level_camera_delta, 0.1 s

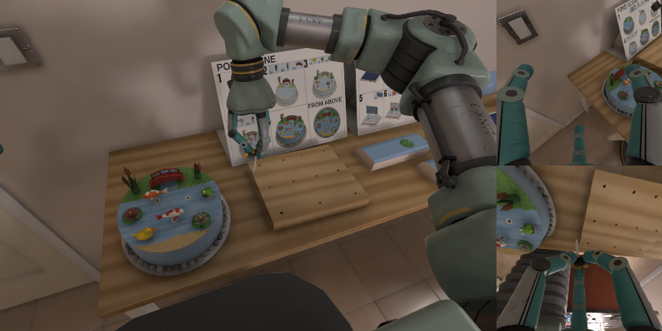R 17 357 395, 11 97 -22, 99 -12 -6, 15, tips 0 -13 147, 13 8 146, -15 9 148. L -418 242 241, 19 47 86, 96 -28 -6, 142, tips 0 82 147, 71 -41 147, -71 -41 147. Base. Head -19 46. Camera 551, 0 72 69, 100 0 0

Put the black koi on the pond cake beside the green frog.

R476498492500478501486t500503499i495501498m509494495 L500500500500500500500 B500500500
